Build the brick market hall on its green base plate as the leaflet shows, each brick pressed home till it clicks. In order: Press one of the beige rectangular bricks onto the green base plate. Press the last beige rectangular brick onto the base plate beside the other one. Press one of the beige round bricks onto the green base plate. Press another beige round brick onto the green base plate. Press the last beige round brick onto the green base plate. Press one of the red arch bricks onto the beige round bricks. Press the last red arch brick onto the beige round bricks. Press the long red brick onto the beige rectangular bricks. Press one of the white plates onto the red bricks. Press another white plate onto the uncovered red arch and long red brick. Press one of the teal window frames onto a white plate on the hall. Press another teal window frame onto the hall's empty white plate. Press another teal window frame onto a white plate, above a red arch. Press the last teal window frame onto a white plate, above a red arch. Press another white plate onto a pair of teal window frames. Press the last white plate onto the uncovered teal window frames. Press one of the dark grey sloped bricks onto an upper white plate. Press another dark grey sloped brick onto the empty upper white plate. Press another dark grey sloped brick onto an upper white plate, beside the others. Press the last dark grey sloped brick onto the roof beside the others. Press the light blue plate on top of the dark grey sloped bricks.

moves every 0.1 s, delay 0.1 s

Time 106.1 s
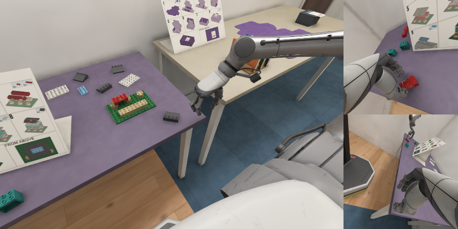C548 R532612358501600498405501467042t514521634i526580636m507580636r489543571e624535325 L332620251500600500593500463042t514478634i525420635m507420636r489457572e362522168

L502507500
L502512500500499500500
L502515500
L501513500e495502510
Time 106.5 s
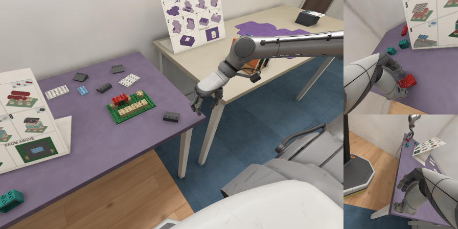C548 R532612358501600498405501467042t514521634i526580636m507580636r489543571e624535325 L333624251500600500593500464042t514478634i525420635m507420636r489457572e361523170

L501509499e496500509
Le498500505
L501501499
hold
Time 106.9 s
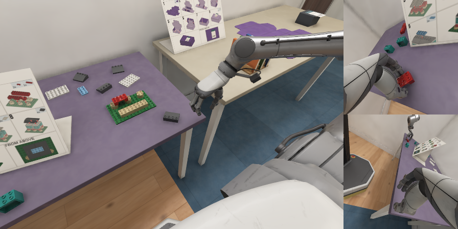C548 R532612358501600498405501467042t514521634i526580636m507580636r489543571e624535325 L333628251500600500593500464042t514478634i525420635m507420636r489457572e360524173

hold
Lt500497500i500503500m500504500
Lt501495500i500505500m500505500
Lm500505500
Lt501496500i500505500m500506500
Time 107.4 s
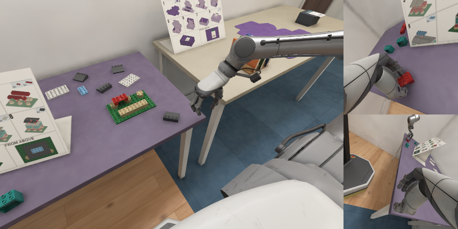C548 R532612358501600498405501467042t514521634i526580636m507580636r489543571e624535325 L333628251500600500593500464035t514475634i525424635m507424636r489457572e360524173

Lt501496500i500505500m500506500
Li500505500m500506500
Lt500501500i500505500m500500499
Lt500495499i500502500m500503499r500500499
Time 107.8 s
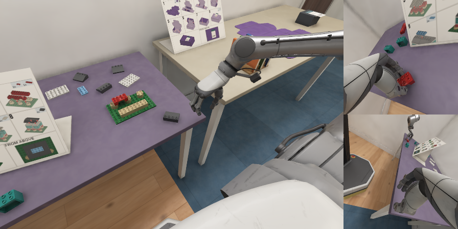C548 R532612358501600498405501467042t514521634i526580636m507580636r489543571e624535325 L333628251500600500593500464029t515474634i526428636m507429636r489457572e360524173

Lt501486497i499504499m500506498r500500497
Lt502478494i499507497m500510496
Lt502479494i499508497r500500497
Lt502479494i499510497m499512496r500500497
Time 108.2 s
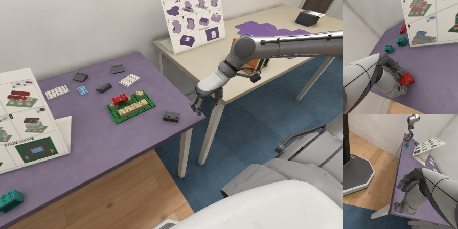C548 R532612358501600498405501467042t514521634i526580636m507580636r489543571e624535325 L333628251500600500593500464027t515472634i526429635m507429635r489457569e360524173

L500498499t502480495r500500497
L500495499t502480495r500500497
L500489499t502480495r500500497
L501482500t502479494r500499497
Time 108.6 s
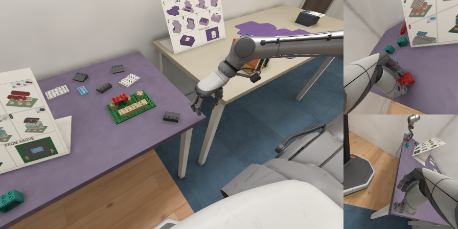C548 R532612358501600498405501467042t514521634i526580636m507580636r489543571e624535325 L333627251500600500593500464026t515472634i526429635m507430636r489457565e360524172

L501474500t502479494r500499497
L502465500t502479494
L507462503500501500500t502479494r500499498
L515466509500502500500t502479494
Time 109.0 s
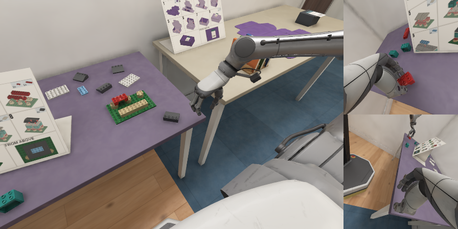C548 R532612358501600498405501467042t514521634i526580636m507580636r489543571e624535325 L333614252500600500593500464026t515472634i526429635m507430636r489456562e363521167

L524476516500502500500t502479494r500499499
L534487523500503500500t502479494r500498499
L541495527500504500500t502479494
L544499529500505499500t502479494
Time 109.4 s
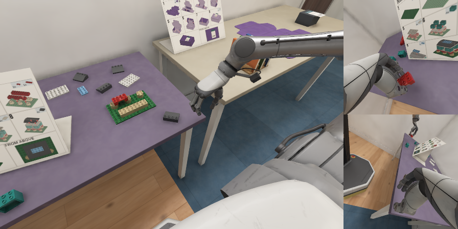C548 R532612358502600498405501467042t514521634i526580636m507580636r489543571e624535325 L345606260500600501592500460026t515472634i526429635m507430636r489454560e363520168

L545500529500505499500t502479494e485499540
L546501529500505500500t502479494
L546500530500505500500t502479494
L545501530500505499500t502479494
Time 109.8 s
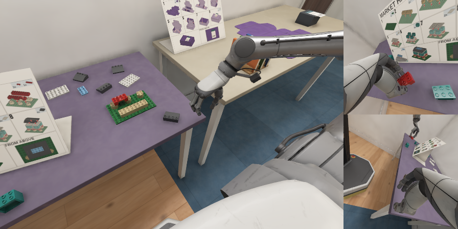C548 R532612358502600498405501467042t514521634i526580636m507580636r489543571e624535325 L364606272500600500589500454026t515472634i526429635m507430636r489453560e357520184

L545501529500505499500t502479494
L545501529500505500500t502479494e496501562
L546500529500505500500t501479494i499509498m500511495
L545500530500505500500t501479494
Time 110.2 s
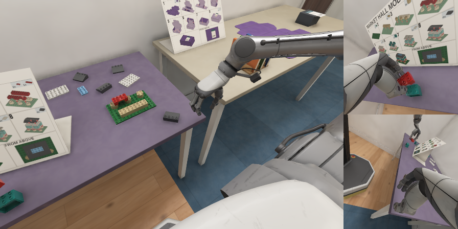C548 R532612358502600498405501467042t514521634i526580636m507580636r489543571e624535325 L384607286500600500585500447026t515472634i526429635m507430636r489453560e353521208

L545501529500505499500t501479494
L545501529500505499500t501479494
L544500530500505500500t501479494
L541500533500505500500t501479494e521503557
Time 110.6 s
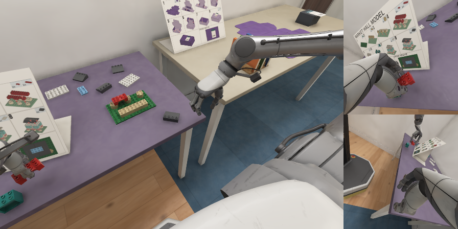C548 R532612358502600498405501467042t514521634i526580636m507580636r489543571e624535325 L403607299500600500581500441026t515472634i526430635m507430635r489453560e356523235

L536501536501505500500t502479494
L531501540501505499500t502479494
L528500544501505499500t502479494
L525500546501506500500t502479494
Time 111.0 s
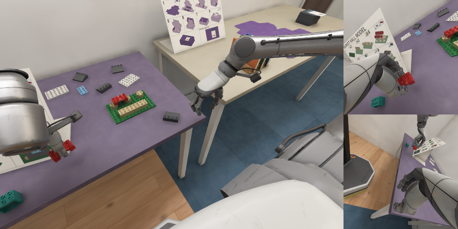C548 R532612358501600498405501467042t514521634i526580636m507580636r489543571e623535325 L418608315500600500577499436026t515472634i526430635m507430635r489453560e366525258

L523500547501505500500t502479494
L523500547501505499500t502479494
L523500547501505499500t502479494
L523500547501505500500t502479494
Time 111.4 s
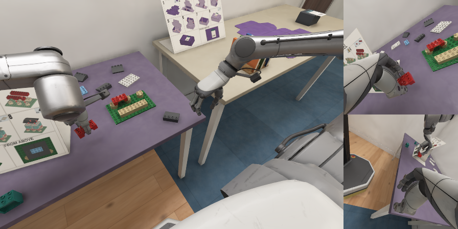C548 R532612358501600498405501467042t514521634i526580636m507580636r489543571e623535325 L429608336501600499572499430026t515472634i526430635m507430635r489453560e376527273

L523500548501505500500t502479494
L523500548502505500500t502479494
L522500548502505500500t502479494
L522500548502505500500t502479494
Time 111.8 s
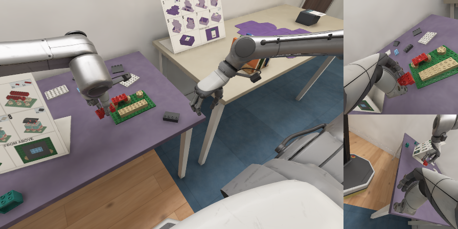C548 R532612358501600498405501467042t514521634i526580636m507580636r489543571e623535324 L439609357500600499566499425026t515472634i526430635m507430635r489453560e389531285

L522500547502505500500t502479494
L522500547502505500500t502479494
L521500546501505499500t502479494
L519502543501505499500t502479494
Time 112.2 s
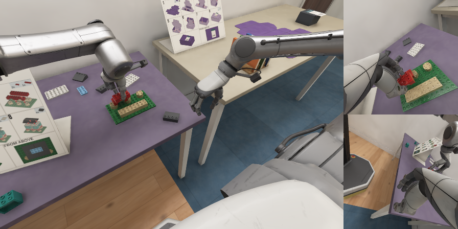C548 R532612358502600498405501467042t514521634i526580636m507580636r489543571e623535324 L450609377500600499561499421026t515472634i526430635m507430635r489453560e404535295

L515504536502504500500t502479494
L510506525t502479494
L505506514502502500500t502479494
L501505506t502479494
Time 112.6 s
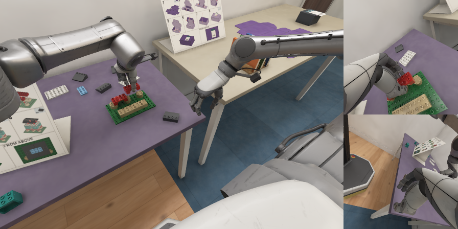C548 R532612358501600498405501467042t514521634i526580636m507580636r489543571e623535324 L456612391501600499557499418026t515472634i526430635m507430635r489453560e419541301

L498503501t502479494
Lt502479494
L499499499t502479494
Lt502479494
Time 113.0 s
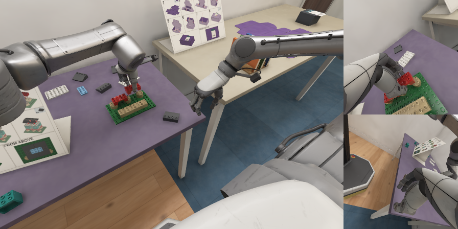C548 R532612358501600498405501467042t514521634i526580636m507580636r489543571e623535324 L456613392501600500556499417026t515472634i526430635m507430635r489453560e421542301

Lt502479494
Lt502479494
Lt502479494
Lt502479494
Lt502479494
Lt502479494
Lt502479494
L499498497t502479494
Lt502479494
Lt502479494
Lt502479494
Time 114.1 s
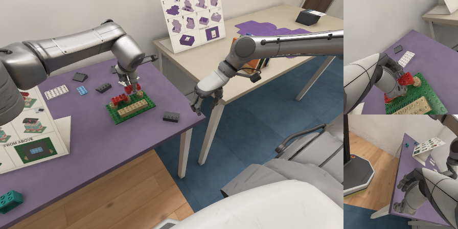C548 R532612358501600498405501467042t514521634i526580636m507580636r489543571e623535324 L456613392501600500556500417026t515472634i526430635m507430635r489453560e420542301

Lt502479494
L500500499t502479494
L499504499t502479494
L498508499t502479494
L499513499501500501500t502479494
L499516499t503479494
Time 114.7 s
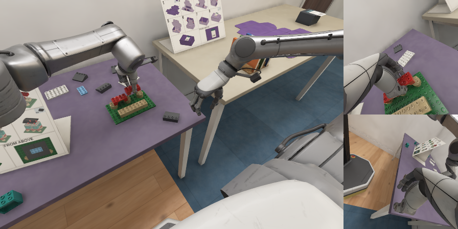C548 R532612358501600498405501467042t514521634i526580636m507580636r489543571e623535324 L456615392501600500556500417026t515472634i526430635m507430635r489453560e420543301

L499512498t503479494
L497506498t503479494
L497502497t503479494
Lt503479494
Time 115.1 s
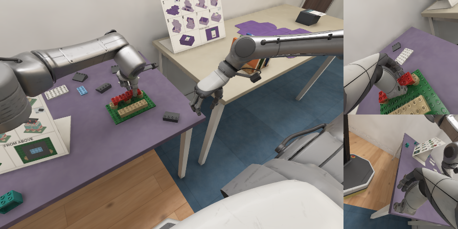C548 R532612358501600498405501467042t514521634i526580636m507580636r489543571e623535324 L455620392500600501556501417026t515472634i526430635m507430635r489453560e421546301

Lt503479494
Lt503479494
Lt503479494
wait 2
Lt501489498i499504499m499506498
Lt500499500i500501500m500501500
Lt500501500i500499500m500499500
hold
Lt500501500i500499500m500499500
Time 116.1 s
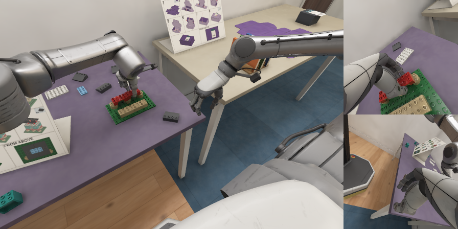C548 R532612358501600498405501467042t514521634i526580636m507580636r489543571e623535324 L455621392500600501556501417030t514474634i526428636m507428636r489453560e420546301

Li500499500m500499500
Lt499504500i500494500m500495500
Lt499507500i500492500m500492500r500502505
Lt499505500i500494500r500503507
Lt500501500m500497500r500502508
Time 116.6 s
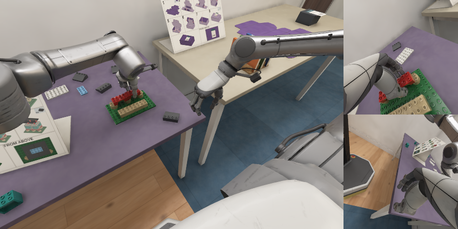C548 R532612358501600498405501467042t514521634i526580636m507580636r489543571e623535324 L455621392500600501556501417041t514479634i526422636m507422636r489455563e420546301

Lr500501506
Lr500500504
L499497498
L499493498
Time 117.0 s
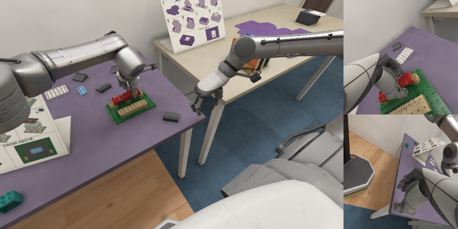C548 R532612358501600498405501467042t514521634i526580636m507580636r489543571e623535324 L455621392500600501556501417042t514479634i526420636m507420636r489456570e420546301

L500488498500500499500r500500501
L501484497499500499500
L503485493496500498500
L507490488493500496500
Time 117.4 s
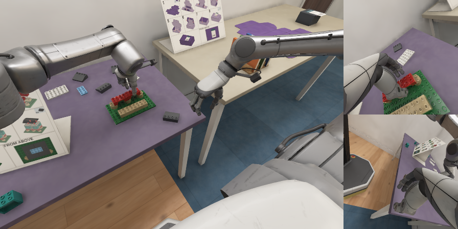C548 R532612358501600498405501467042t514521634i526580636m507580636r489543571e623535324 L455616391501600499556499417042t514478634i526420636m507420636r489456571e419544301

L508495487493500495500
L506497488494500496500
L504499492495500497500
L502503495
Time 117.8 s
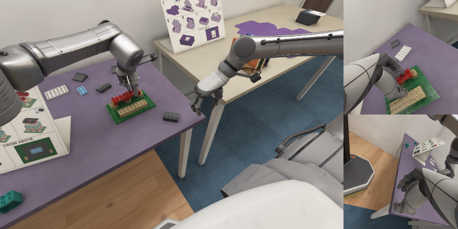C548 R532612358501600498405501467042t514521634i526580636m507580636r489543571e623535324 L459614386507599490556488418042t514478634i526420636m507420636r489456571e418543301

L500508498
L499510499
L500511499
L500511498i500498500m500496501
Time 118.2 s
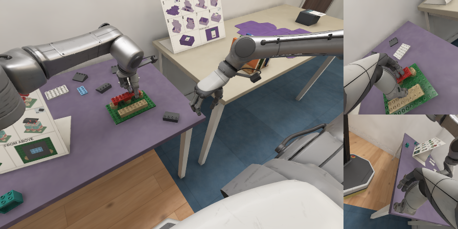C548 R532612358501600498405501467042t514521634i526580636m507580636r489543571e623535325 L459617386507599489556487418039t514478634i526423635m507424634r489456571e419545301

L500511498i500496500
Lm499495503
Li500495501m499494504
Lm500493505
Li500494501
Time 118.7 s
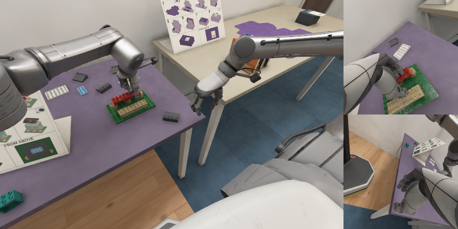C548 R532612358501600498405501467042t514521634i526580636m507580636r489543571e623535325 L459617387507599490556488418039t514478634i525423635m506423632r489456571e419545301

Lm500492506
Li500493501
Lm500491506
Li501493501m500490506
L500509496i501493501m500489506
L501508496i501493501
L501504495m500489506
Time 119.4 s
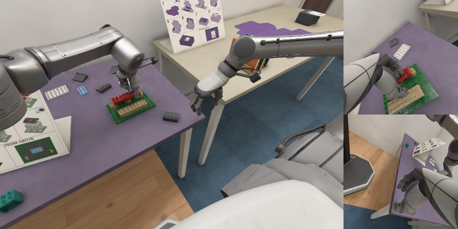C548 R532612358501600498405501467042t514521634i526580636m507580636r489543571e623535325 L459617387506599490556488418041t514478634i525421635m507423634r489456571e419545302

L502499494m500489505
L502492494m500490504
L501484495i500503500
L500479497i500505500m500500499
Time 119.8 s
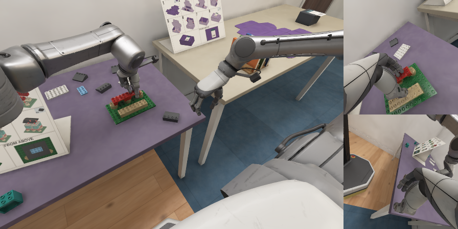C548 R532612358501600498405501467042t514521634i526580636m507580636r489543571e623535325 L460615385507599489556487418048t514478634i526415636m507414639r489456571e418543301

L500482498m500507497
L501489498i500503499m500508496
Lm500506497
hold
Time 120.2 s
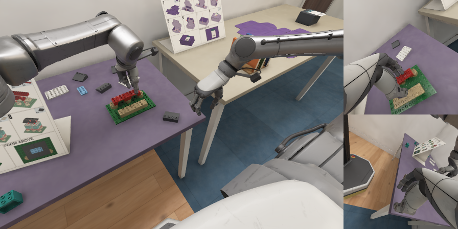C548 R532612358501600498405501467042t514521634i526580636m507580636r489543571e623534324 L460608384508599489556486418044t514478634i526420636m507418637r489456571e418539300

L499499499
hold
R501498498 L499498498
R501495498e500500501 L500495498e502500501
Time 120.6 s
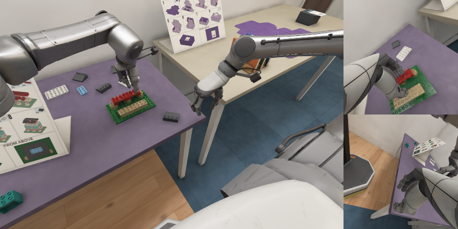C548 R532612358501600498405501467042t514521634i526580636m507580636r489543571e623535324 L460608384508599488556486418042t514479634i526421635m507420635r489456571e418539300

R500490498e501496501 L500490498e502495501
R500485499e501492501 L500485498e503489501
R500480499e500487501 L500481499e503484501
R500476498e500482501 L500476499e503481501
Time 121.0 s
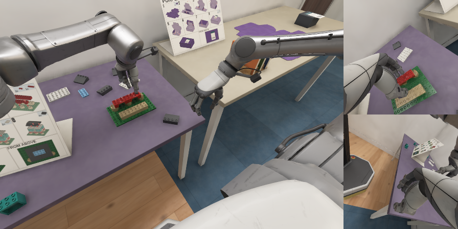C548 R532612358501600498405501467042t514521634i526580636m507580636r489543571e623535324 L460608384508599488556486418042t514479634i526421635m507420635r489456571e417541300

R500473498e500478500 L500472498e502478501
R501475498e500481500 L499476498e502479501
R501477499e500483501 L499477499e503481501
R501478499e501485501 L500478499e503481501
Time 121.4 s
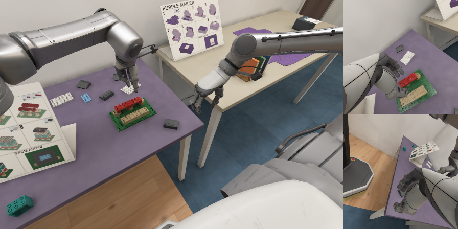C548 R532611358501600498405501467042t514521634i526580636m507580636r489543571e623534324 L460607384507599488556486418042t514479634i526421635m507420635r489456571e417540300

R500478498e501485501 L500478498e503480501
R500478498e500484501 L500478498e503481501
R500480498e500486501 L499480498e503484501
R501483498e501489501 L499484498e503486501
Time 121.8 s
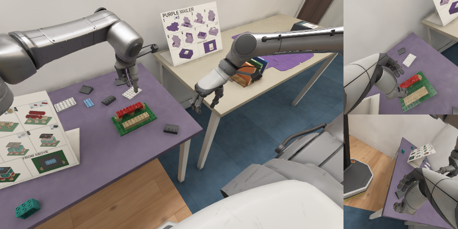C548 R532610358501600498405501467042t514521634i526580636m507580636r489543571e623533324 L460606384508599488556486418042t514479634i526421635m507420635r489456571e417540300

R501481498e501487501 L500482499e503484501
R500478499e501484501 L500478499e503481501
R500478498e500485501 L500477498e503481501
R500481498e501488501 L499481498e503484501
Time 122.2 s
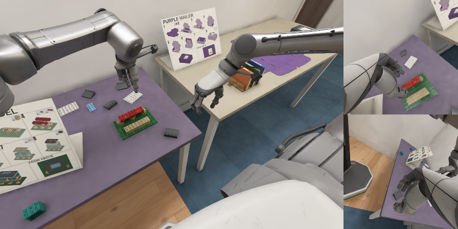C548 R532611358501600498405501467042t514521634i526580636m507580636r489543571e623534324 L460607384508599488556486418042t514479634i526421635m507420635r489456571e417540300

R501480498e501487501 L499481498e503484501
R501478499e501484501 L500479498e503481501
R500476498e500482501 L500476498e503479501
R500478498e500485501 L500478498e503481501
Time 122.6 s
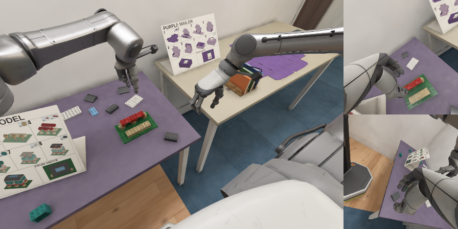C548 R532611358501600498405501467042t514521634i526580636m507580636r489543571e623534324 L460607384508599488556486418042t514479634i526421635m507420635r489456571e417540300

R500481498e501488501 L500481498e503484501
R500481498e501487501 L500480499e503484501
R500479498e501485501 L499479499e503482501
R501477498e501484501 L499478498e503481501
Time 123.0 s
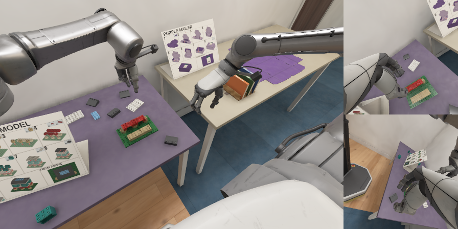C548 R532611357501600498405501467042t514521634i526580636m507580636r489543571e623534324 L460607384508599488556486418042t514479634i526421635m507420635r489456571e417540300

R501476498e501483501 L500477498e503480501
R500479498e501486501 L500478498e504481501
R500483498e501490502 L500483498e503484501
R500487498e501494502 L499488498e503488501
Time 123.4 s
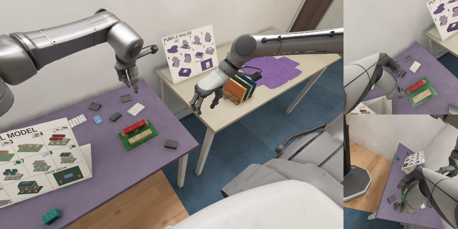C548 R532611358501600498405501467042t514521634i526580636m507580636r489543571e623534324 L460607384508599488556486418042t514479634i526421635m507420635r489456571e417540300

R500492499 L500492498
L500497498
hold
hold
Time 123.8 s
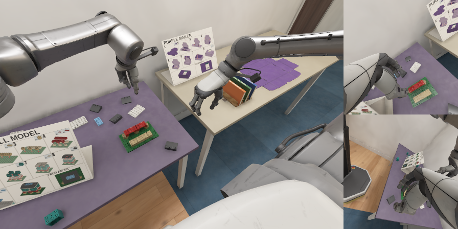C548 R532612358501600498405501467042t514521634i526580636m507580636r489543571e623535324 L460608384508599488556486418042t514479634i526421635m507420635r489456571e417540300

hold
hold
B504504496
B513511490
L498499499 B523519483
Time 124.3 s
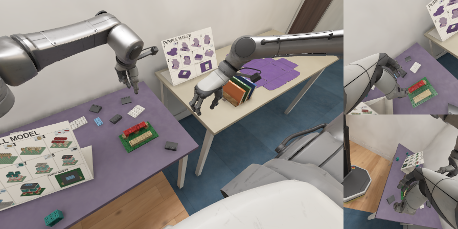C548 R532612358501600498405501467042t514521634i526580636m507580636r489543571e622534325 L460608384507599488556486418042t514479634i526421635m507420635r489456571e417540299

B532526477
B539532471
B545536467
B549539464
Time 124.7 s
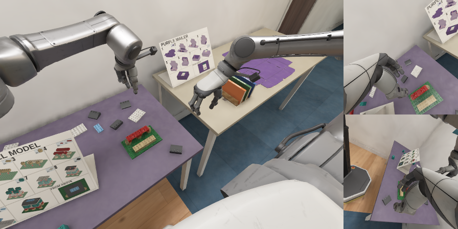C548 R531612358501600498405501467042t514521634i526580636m507580636r489543571e625535325 L459608385508599488556486418042t514479634i526421635m507420635r489456571e419540298

R502499498 B550540463
B549540463
B547537466
B542534469
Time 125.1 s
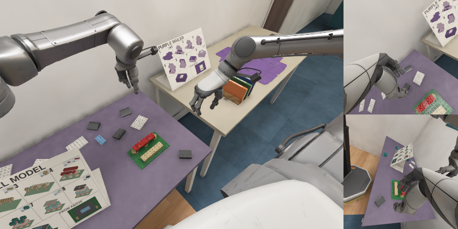C548 R532612358501600498405501467042t514521634i526580636m507580636r489543571e625534325 L460608384508599488556486418042t514479634i526421635m507420635r489456571e420540298

B535528474
B527522480
B518514487
B508507494
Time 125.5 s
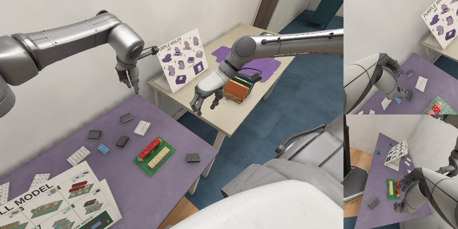C548 R533612357502600498405501467042t514521634i526580636m507580636r489543571e625533323 L461608384508599488556486418042t514479634i526421635m507420635r489456571e420540299

hold
hold
hold
hold
